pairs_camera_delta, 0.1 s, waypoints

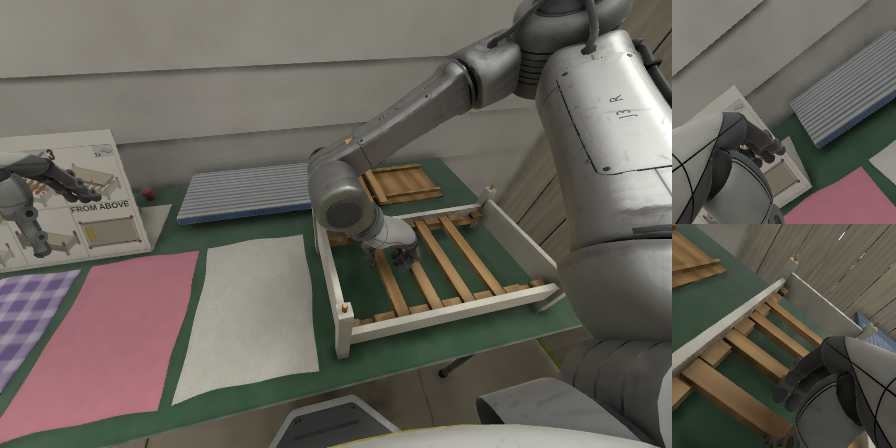R 105 76 510, 0 70 72, 97 -17 16, 33, tips 15 26 134, 25 75 135, 7 75 135, -11 76 132. L -435 -8 388, 0 69 72, 21 70 -68, 104, tips 9 10 133, 25 -112 135, 6 -113 135, -11 -113 131. Base. Head -12 46. Camera 507, 0 -69 -72

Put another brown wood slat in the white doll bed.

R: position x=+0 y=-28 z=-2 rotation rx=+0.0 ry=+0.1 rz=+0.0 thumb thumb_x=+0 thumb_y=+0 thumb_z=+0 index index_x=+0 index_y=+0 index_z=+0 middle middle_x=+0 middle_y=+0 middle_z=+0 ring ring_x=+0 ring_y=+0 ring_z=+0 | L: position x=+0 y=+0 z=+0 rotation rx=+0.1 ry=-0.1 rz=+0.1 | base forward=+0 left=+0 turn_left=+0.0 | head pan=+0.8 tilt=+0.0
